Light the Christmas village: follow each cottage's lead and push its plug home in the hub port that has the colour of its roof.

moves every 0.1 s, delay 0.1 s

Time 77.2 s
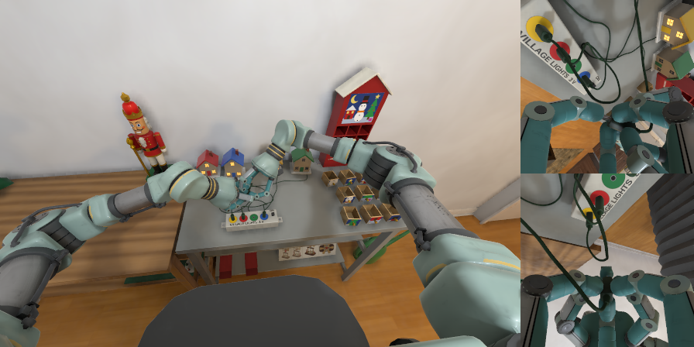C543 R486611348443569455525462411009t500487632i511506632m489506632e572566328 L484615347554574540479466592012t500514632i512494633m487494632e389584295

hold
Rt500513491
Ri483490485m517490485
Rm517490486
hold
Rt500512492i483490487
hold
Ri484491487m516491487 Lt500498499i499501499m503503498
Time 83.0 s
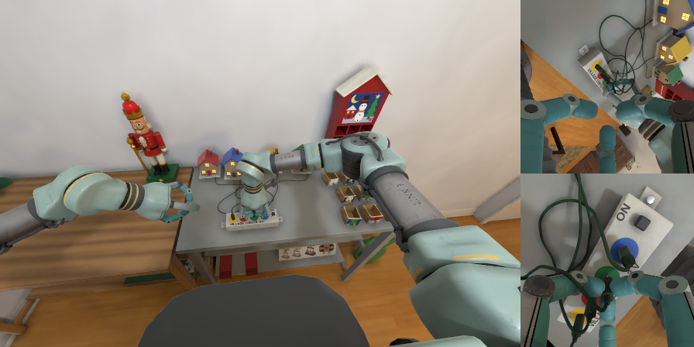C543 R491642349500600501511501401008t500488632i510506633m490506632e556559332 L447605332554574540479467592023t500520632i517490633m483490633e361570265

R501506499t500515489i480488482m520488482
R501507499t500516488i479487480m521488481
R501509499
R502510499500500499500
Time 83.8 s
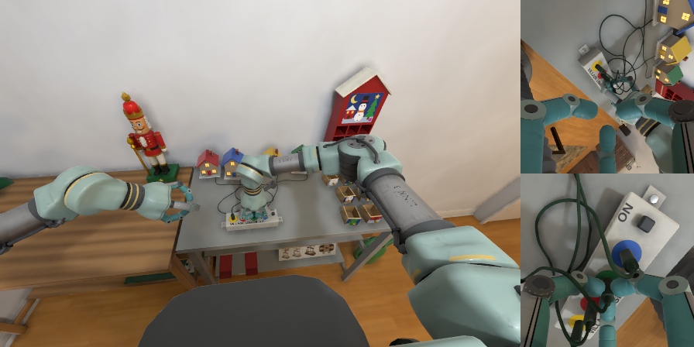C543 R491644350501600501510501401008t500488632i510507632m490506632e555561332 L447606333554574540479467592023t500520632i517490633m483490633e361571266

hold
hold
R502504499t500513493i482489486m518489487 Lt500509500i507496500m493496500
R502501499500501500500t500498505i497497502m503498502 Lt500514503i515491505m486491505
R502500499t500478513i519510513m481510513 Lt500517510i519489514m481489514
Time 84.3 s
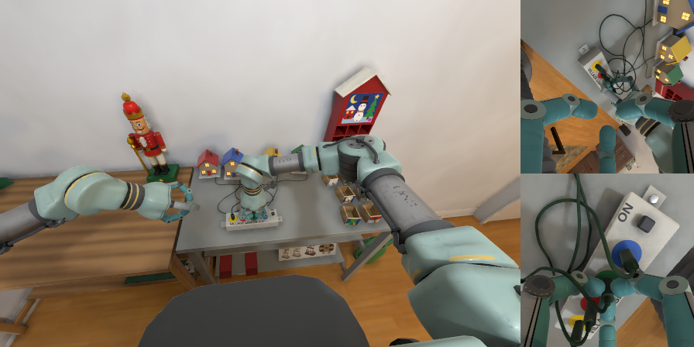C543 R491644350501600501511501401008t500488632i510507632m490506632e555561333 L447606333554574540479466592027t500522632i518490633m482490633e361571266

Rt500469513i527515513m473515513 Lt500517514i515491513m485491513
Rt500472508i528516510m471516510 Lt500511510
Rt500480503i518510504m482510504
Rt500489500i513507503m487508503
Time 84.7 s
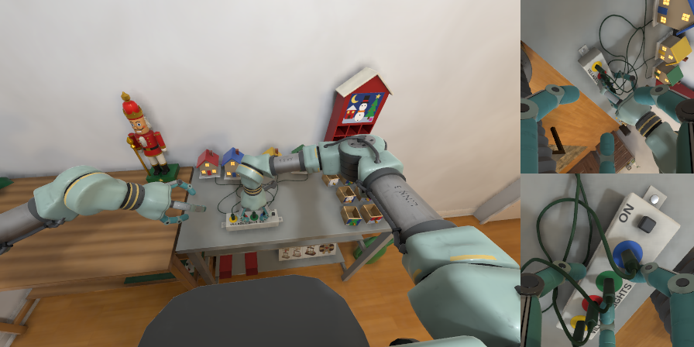C543 R491644350501600501510501400056t500461645i530517645m470517644e556561332 L447606332554574540479467592070t500543646i538478646m462478646e361571265

R501500497500499500500t500496498i510505502m490506502
R501499498t500501499i508505501
R501498498t500504501
R501497498
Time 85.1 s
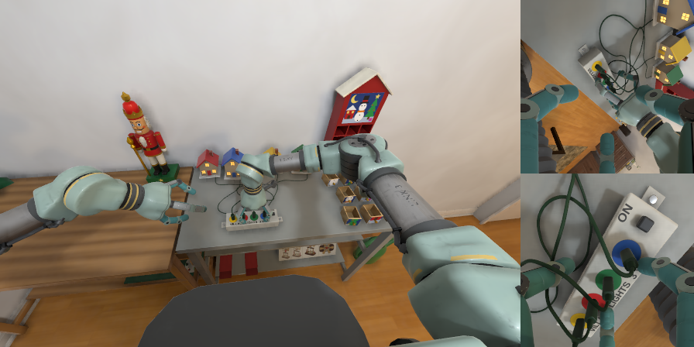C543 R491643350501600501510501401078t500453645i541523647m460523647e555561332 L447605332554574540479467592072t500544647i538478647m462478647e361571265

R501495498i498499500m497502501
R501494498i495497499m500501500
R501493499m504498499
R501494499m505497499
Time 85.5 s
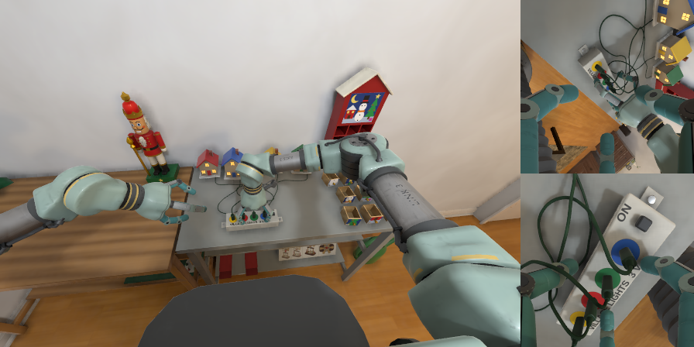C543 R491642349501600501510501401079t500456646i542524647m456525647e556560332 L447605332554574540479467592072t500544646i538478647m462478647e361570265

R501494500m505497499
R501494499
R501493499
R501493499
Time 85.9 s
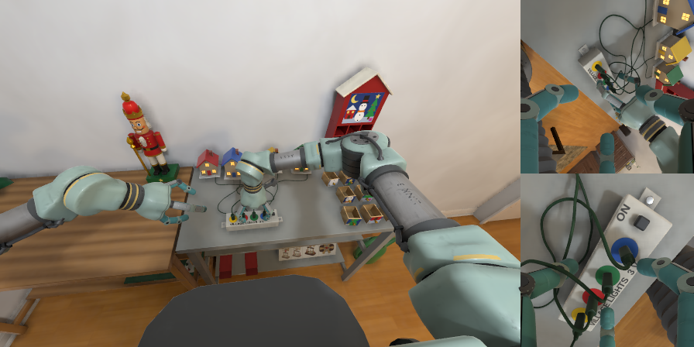C543 R491640349501600501510501401073t500456646i539523646m462522646e556559332 L447605332554574540479467592072t500544646i538478647m462478647e361570265

R501492499
R501485499
R501475499
R501464499
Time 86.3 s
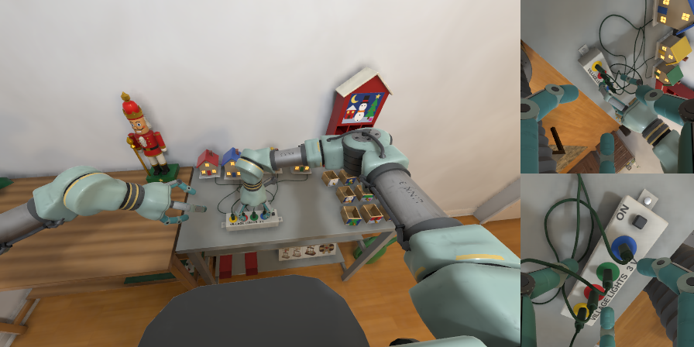C543 R491638349501600501510501401073t500456646i539523646m462522646e556557332 L447605332554574540479467592072t500544646i538478647m462478647e361570265

R503458499
R509457498
R518461496
R535471495
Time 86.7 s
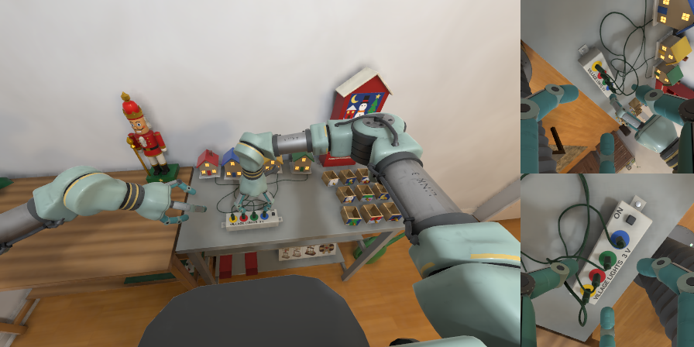C543 R492624349501600501510501401073t500456646i539523646m462522646e559547332 L447605332554574540479467592072t500544646i538478647m462478647e361570265

R550479493
R561485492
R564486491
R564487491
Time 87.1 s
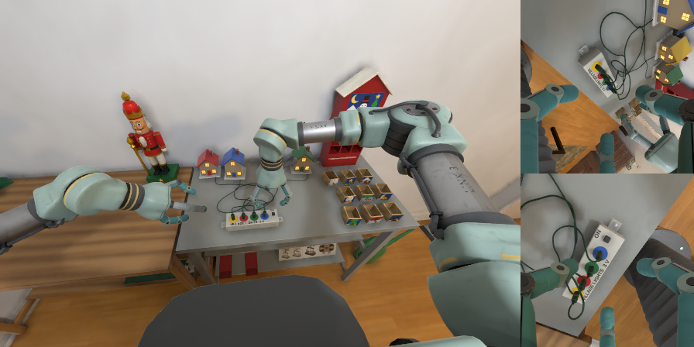C543 R508615347500600502510502401073t500456646i539523646m462522646e574541329 L447606332554574540479467592072t500544646i538478647m462478647e361571265

R561487491
R551490492
R537492494
R520496496
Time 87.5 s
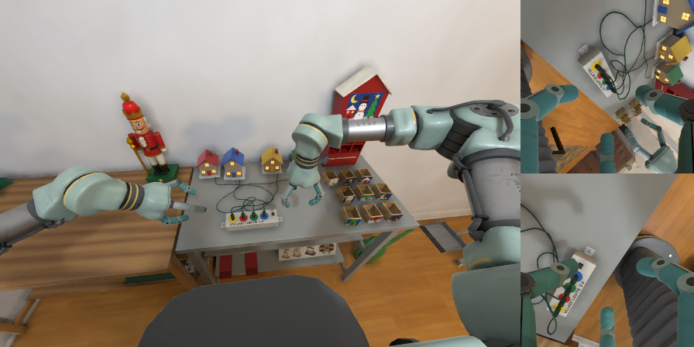C543 R529611345500600502510502401073t500456646i539523646m462522646e594538320 L447605332554574540479467592072t500544646i538478647m462478647e361570265

R508497498
hold
hold
R500499499
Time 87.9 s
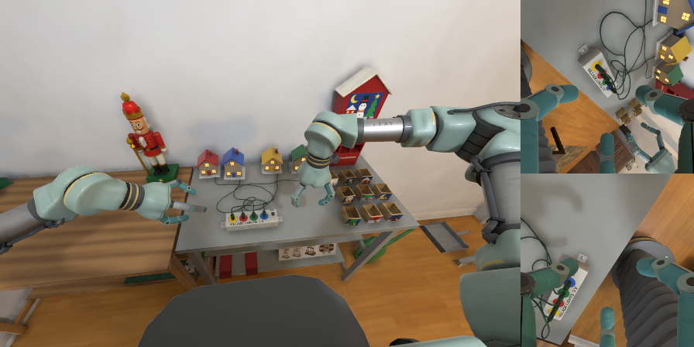C543 R535610344500600501510501401073t500456646i539523646m462522646e599537318 L447606332554574540479467592072t500544646i538478647m462478647e361571265

hold
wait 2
R500500500
hold
hold
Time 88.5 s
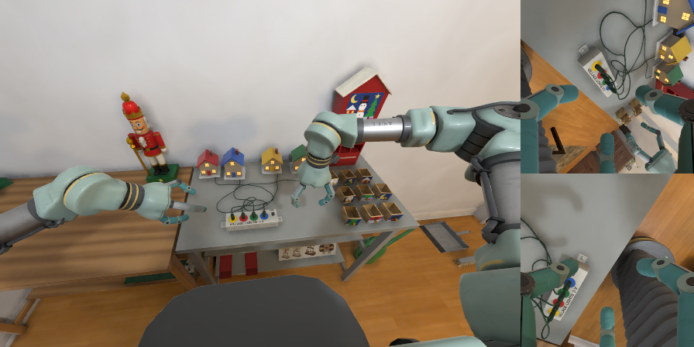C543 R535610344501600501510501401073t500456646i539523646m462522646e599537318 L447605332554574540479467592072t500544646i538478647m462478647e361570265

hold
hold
hold
hold
